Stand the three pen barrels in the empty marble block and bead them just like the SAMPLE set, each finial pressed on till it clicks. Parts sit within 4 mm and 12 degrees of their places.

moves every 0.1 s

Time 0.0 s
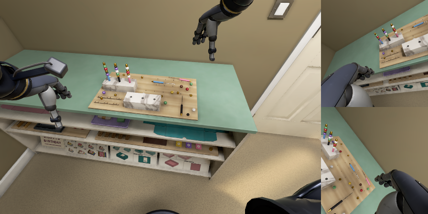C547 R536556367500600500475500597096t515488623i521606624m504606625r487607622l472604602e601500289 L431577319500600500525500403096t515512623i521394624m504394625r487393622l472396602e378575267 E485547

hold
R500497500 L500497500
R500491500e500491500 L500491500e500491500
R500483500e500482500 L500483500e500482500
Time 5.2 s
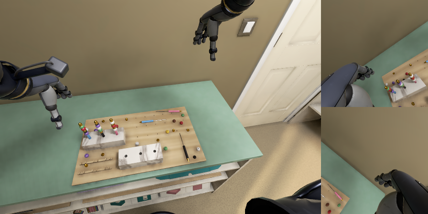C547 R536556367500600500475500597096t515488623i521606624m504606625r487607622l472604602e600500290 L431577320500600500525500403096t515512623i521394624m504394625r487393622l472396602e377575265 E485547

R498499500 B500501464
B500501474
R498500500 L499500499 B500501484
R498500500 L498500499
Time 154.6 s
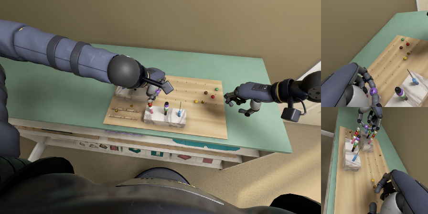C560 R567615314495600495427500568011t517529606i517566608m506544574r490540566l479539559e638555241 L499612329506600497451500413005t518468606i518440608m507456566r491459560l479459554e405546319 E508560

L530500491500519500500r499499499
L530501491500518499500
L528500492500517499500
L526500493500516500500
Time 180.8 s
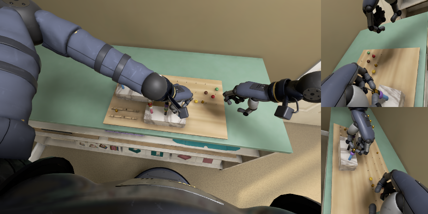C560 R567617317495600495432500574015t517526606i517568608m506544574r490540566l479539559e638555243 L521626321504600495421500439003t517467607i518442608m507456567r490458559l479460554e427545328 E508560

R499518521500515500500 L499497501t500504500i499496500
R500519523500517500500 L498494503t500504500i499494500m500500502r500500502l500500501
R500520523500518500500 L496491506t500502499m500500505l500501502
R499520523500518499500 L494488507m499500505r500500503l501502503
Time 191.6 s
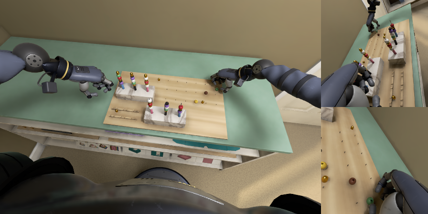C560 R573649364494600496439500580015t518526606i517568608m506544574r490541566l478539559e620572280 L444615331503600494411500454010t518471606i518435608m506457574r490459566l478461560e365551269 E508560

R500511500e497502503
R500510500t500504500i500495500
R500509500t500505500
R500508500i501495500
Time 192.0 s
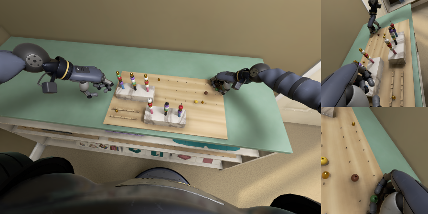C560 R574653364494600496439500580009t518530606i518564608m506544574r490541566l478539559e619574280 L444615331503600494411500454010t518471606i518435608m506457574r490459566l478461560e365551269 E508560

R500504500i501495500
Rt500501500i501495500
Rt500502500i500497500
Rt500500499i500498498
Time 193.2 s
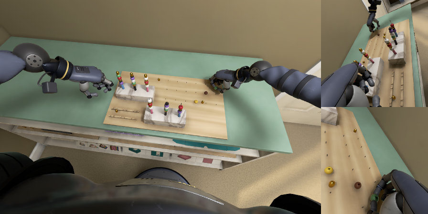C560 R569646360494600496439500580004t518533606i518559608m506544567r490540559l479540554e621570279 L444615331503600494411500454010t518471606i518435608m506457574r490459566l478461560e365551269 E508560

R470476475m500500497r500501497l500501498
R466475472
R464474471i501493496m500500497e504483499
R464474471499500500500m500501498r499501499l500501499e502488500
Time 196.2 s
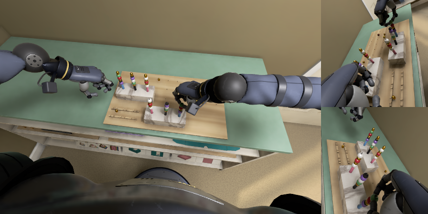C560 R521620321495600496439500580004t518533606i518559608m506545563r490542556l478541551e617562287 L444615331503600494411500454010t518471606i518435608m506457574r490459566l478461560e365551269 E508560

Rt500501499i500498499r500501500
Rt500499500i500501500r500499500
Rt500497501i500502500r500499500
Rt500496500i500503499
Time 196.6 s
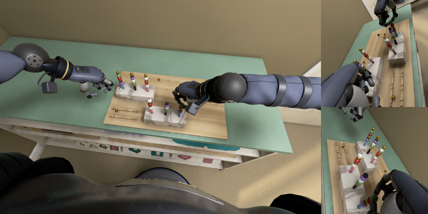C560 R521620321495600496439500580007t518531607i518561609m506545563r490542556l478541551e617562287 L444615331503600494411500454010t518471606i518435608m506457574r490459566l478461560e365551269 E508560

Rt500495501i500504499
Rt500497500i499505500m500499505r500499502l500500503
Rm500498507r500499506l500499503
Rt500500499m500499507r500499505l501498506
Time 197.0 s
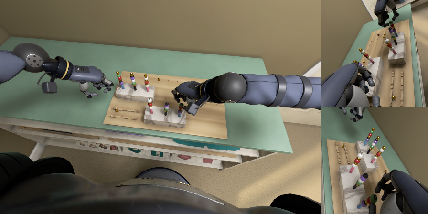C560 R521620321495600496439500580013t518527607i517566608m506544566r490541558l478541553e617562287 L444615331503600494411500454010t518471606i518435608m506457574r490459566l478461560e365551269 E508560

Rm500500506
Rr500500502l500500503
R502497501r500500502l500500502
R504494502m500500501r500500502
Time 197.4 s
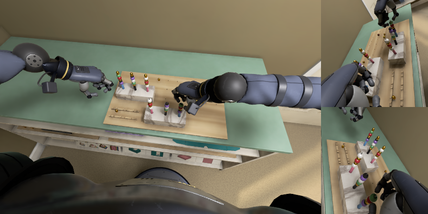C560 R521620321495600496439500580013t518527606i517567608m506543573r490540563l478540558e617562286 L444615331503600494411500454010t518471606i518435608m506457574r490459566l478461560e365551269 E508560

R505491504r500500502
R507491506i500499499r500500502
R511501509500501500500t500503499i501497498r500500501
R516513512500502500500t499501500i500499500r500500501l500500501
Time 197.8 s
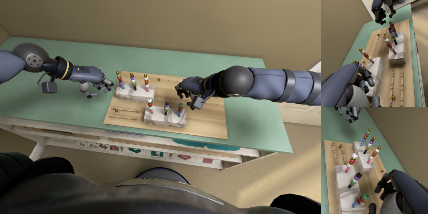C560 R524617324495600496440500580012t518528606i518565607m506543574r490540565l479539559e619560284 L444615331503600494411500454010t518471606i518435608m506457574r490459566l478461560e365551269 E508560

R521522516500504500500t500502500i500498500l501500500
R525526519500505500500t500504499i500496499m500500497r500501498l501500498
R527529520500505500500t500500501i500500501m500500501r500500501l501500500
R527528520500504500500t500499501i500502501r500500501l500500501
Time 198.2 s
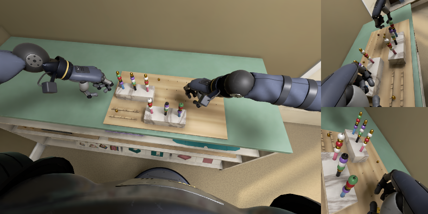C560 R534628331494600496445500584007t517531606i518563607m506543572r490540565l479539558e622564279 L444615331503600494411500454010t518471606i518435608m506457574r490459566l478461560e365551269 E508560

R527528520500504500500e504505493
R527528520501505500500t500499500
R527528520501505500500
R525527519500504500500
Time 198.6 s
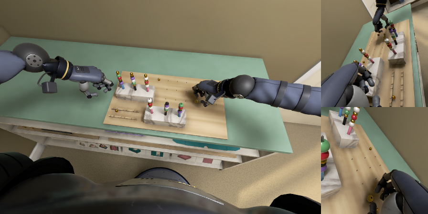C560 R546640340494600496451500587010t517529607i518565608m506543575r490540566l479539560e624567277 L444615331503600494411500454010t518471606i518435608m506457574r490459566l478461560e365551269 E508560

R520521515500503500500
R514514510501503500500
R507507505
L500500499
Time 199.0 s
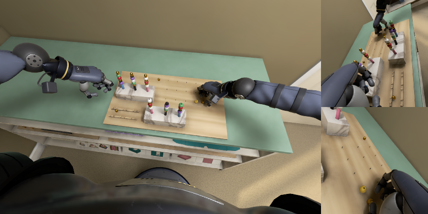C560 R552647345494600497454500589010t517529606i518565608m506543575r490540566l479539560e623569276 L444615331503600494411500454010t518471606i518435608m506457574r490459566l478461560e365551269 E508560

hold
hold
R500504500
R500509500
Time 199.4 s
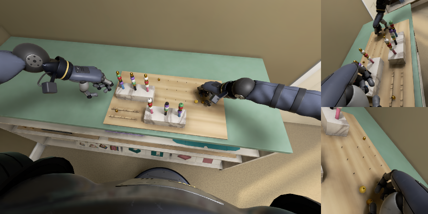C560 R552647345494600497454500589010t517529606i518565608m506543575r490540566l479539560e623570276 L444615331503600494411500454010t518471606i518435608m506457574r490459566l478461560e365551269 E508560

R500511500
R500510500t500504500i500495500
R500509500t500505500
R500508500i500495500
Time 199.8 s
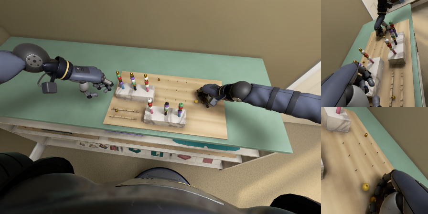C560 R552652345494600497454500589006t517532606i518562608m506543575r490540566l479539560e622572277 L444615331503600494411500454010t518471606i518435608m506457574r490459566l478461560e365551269 E508560

R500505500i501494500
Rt500501500
Ri500499500
Rt501502498i501497497m500500499r500500499l500500499
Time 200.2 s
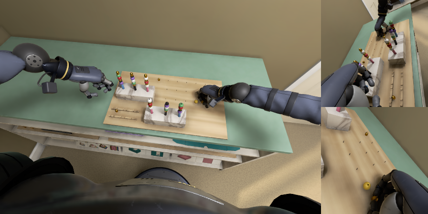C560 R552654345494600497454500589002t517533607i518558609m506543575r490540566l479539560e622573277 L444615331503600494411500454010t518471606i518435608m506457574r490459566l478461560e365551269 E508560

R500500500t501506496i501493495m500500497r500500497l500500497
Rt501509495i502490494
R500498500m500500497r500500497l501500497
R499492500t501510496i502490495m500500497r500500497
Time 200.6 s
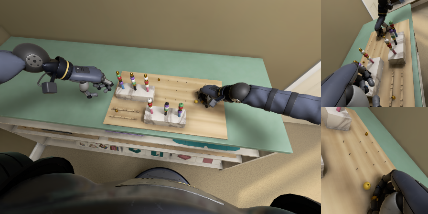C560 R552653345494600497454500589001t518534605i519557607m507543571r490540563l479539557e622573277 L444615331503600494411500454010t518471606i518435608m506457574r490459566l478461560e365551269 E508560

R498486500m500500497r500500497l501501498
R492482498500499500500m500500497r500500497l500500498e501490503
R485479495499498500500t501510495i502489494m500500497r500500497l500500498e499489506
R476474492499498500500e497491508
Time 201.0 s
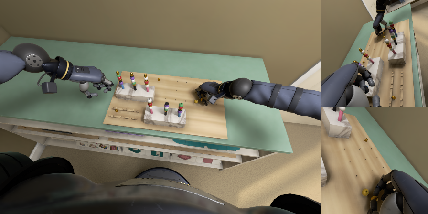C560 R549646344494600497453500588000t518535606i520557608m507543567r490540559l479540554e622569278 L444615331503600494411500454010t518471606i518435608m506457574r490459566l478461560e365551269 E508560

R468469490500497500500m500500497r500501498l500501498e494491511
R464466489500497500500
R463464489500497500500
R462465488500496500500m500501498r499501499l500501499
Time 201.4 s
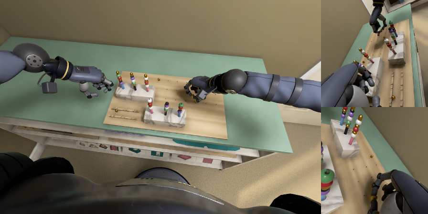C560 R534632340494600497449500586000t518535606i523556608m507543565r490541557l479541552e619566283 L444615331503600494411500454010t518471606i518435608m506457574r490459566l478461560e365551269 E508560

R462465488500496500500
R461467488499495500500
R458470487499495500500t502510495m500501499r500501499e477485525
R455475486500496500500
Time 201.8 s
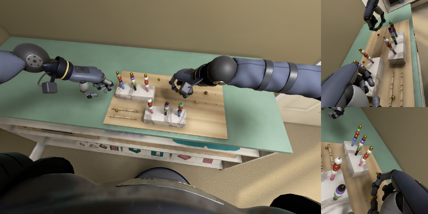C560 R517617334494600496444500583000t518535606i523556608m507545563r490542556l478542551e611560293 L444615331503600494411500454010t518471606i518435608m506457574r490459566l478461560e365551269 E508560

R454481485500497500500
R455488486500497500500
R458494487
R467498490500498500500
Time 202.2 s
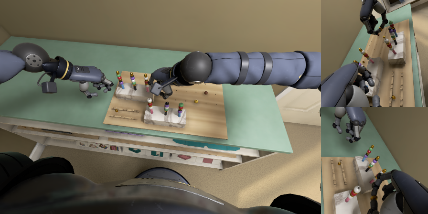C560 R498612328495600496440500580001t518535606i523556608m507545562r490542556l478542551e596559303 L444615331503600494411500454010t518471606i518435608m506457574r490459566l478461560e365551269 E508560

R478499493t503510495i497489493r500501500e480499510
R490500496e490496505
Re498499501
hold
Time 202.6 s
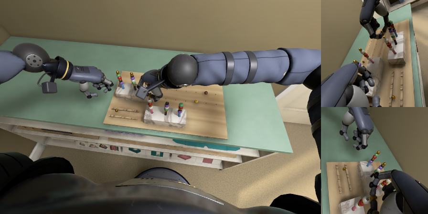C560 R492612326495600496439500579000t518535606i527554608m507545562r490543556l478542551e590559306 L444615331503600494411500454010t518471606i518435608m506457574r490459566l478461560e365551269 E508560

hold
R499501500501500498500t504511495i495490493
R498502501502500496500
R497503501502499493500
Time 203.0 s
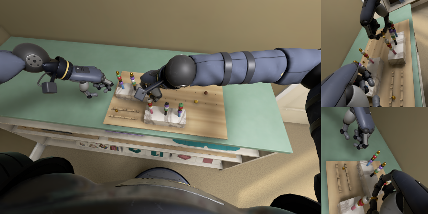C560 R491612327498600497439501579002t520534607i518556608m507545562r490543556l478542551e589559307 L444615331503600494411500454010t518471606i518435608m506457574r490459566l478461560e365551269 E508560

R497504501503499491500t503511494i502492495
R497503501504500491500
R498503500503500493500
R499505500
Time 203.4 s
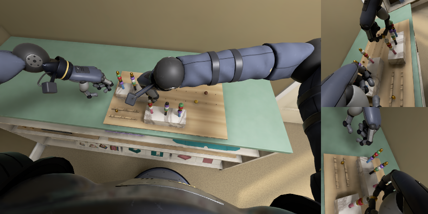C560 R491614327510600501439505579001t522535606i518556608m507545562r490543556l478542551e582556310 L444615331503600494411500454010t518471606i518435608m506457574r490459566l478461560e365551269 E508560

R500506500
R500506500t499510494i502491494
R500505500
R500504499500500499500
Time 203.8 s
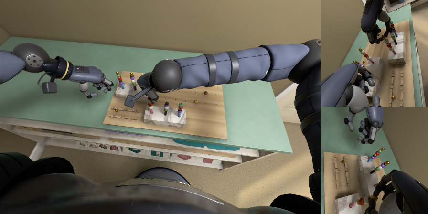C560 R490615328510599502439505579002t522534606i519557608m507545562r490543556l478542551e581557310 L444615331503600494411500454010t518471606i518435608m506457574r490459566l478461560e365551269 E508560

hold
hold
hold
R501499499t499510496i502490495
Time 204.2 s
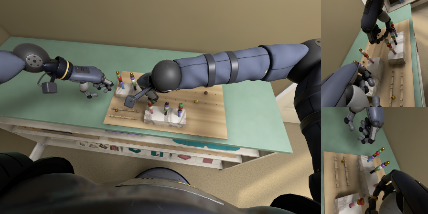C560 R490615327511599502439505579002t522534605i519557608m507545562r490543556l478542551e581557310 L444615331503600494411500454010t518471606i518435608m506457574r490459566l478461560e365551269 E508560

R501495499
R501492500499500503500
R502492500498500506500
R504494499497500508500
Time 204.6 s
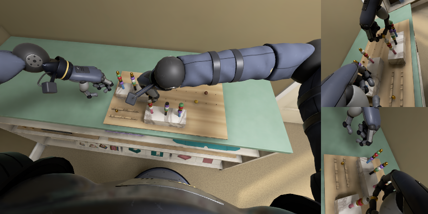C560 R491613327507600500439504579002t520534606i519556608m507545562r490543556l478542551e584557309 L444615331503600494411500454010t518471606i518435608m506457574r490459566l478461560e366551269 E508560

R504496498496501509500
R503497499497501508500
R502498500498500506500
hold
